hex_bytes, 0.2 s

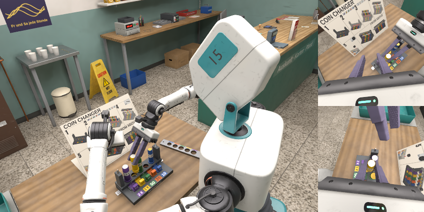R -164 724 716, -45 79 -41, -67 1 74, 27. L -241 632 689, -12 82 56, 98 1 18, 45. Base. Camera 878, -3 53 85, 100 6 0

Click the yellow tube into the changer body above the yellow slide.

7918958BC83282B7A4FFF800800800800800800A57800800800
